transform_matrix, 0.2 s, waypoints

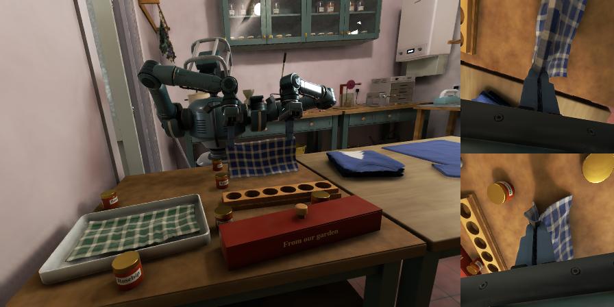R 393 76 941, 29 -4 -96, -95 -12 -28, 3. L 366 293 940, 31 -10 -94, -94 -13 -30, 2. Base. Camera 1139 88 1105, -97 -3 -26, 0 100 -8
right matrix: 0.104 -0.952 0.287 0.393 -0.992 -0.120 -0.041 0.076 0.074 -0.280 -0.957 0.941; gripper: 0.003
left matrix: 0.096 -0.945 0.314 0.366 -0.986 -0.134 -0.102 0.293 0.138 -0.299 -0.944 0.940; gripper: 0.002
base: 0.000 0.000 0.000

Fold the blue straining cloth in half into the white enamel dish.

right matrix: 0.096 -0.867 0.489 0.463 -0.979 -0.170 -0.110 0.018 0.179 -0.468 -0.866 0.993; gripper: 0.005
left matrix: 0.112 -0.848 0.518 0.430 -0.986 -0.159 -0.047 0.237 0.122 -0.506 -0.854 0.993; gripper: 0.003
